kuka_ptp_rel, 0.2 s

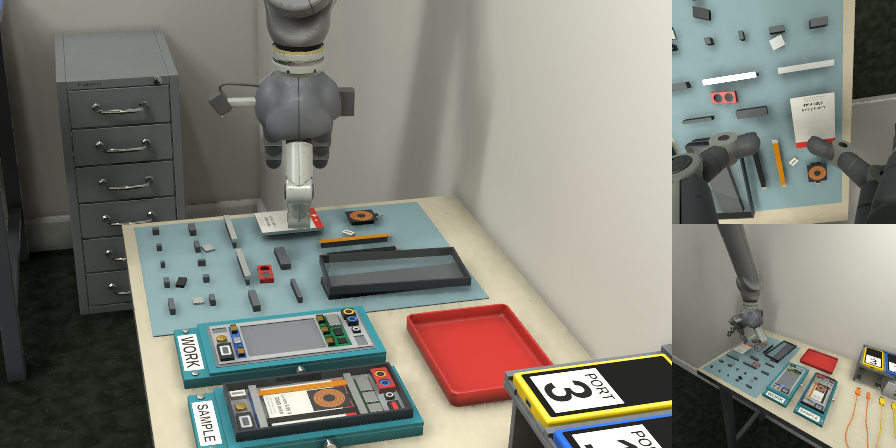R joints 7 58 -6 100 6 27 -97, 583 -111 48, 0 0 -100, 38 93 0, 52, tips 0 -39 162, 30 125 157, 0 37 164, -30 125 157. Torso joints 913. Base. Camera 130 -1182 590, 38 81 -44, 91 -42 1

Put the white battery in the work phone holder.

PTP_REL {A1 -1.27, A2 0.24, A3 1.16, A4 0.04, A5 -2.33, A6 -0.59, A7 -2.35}
GRIP(52.6)
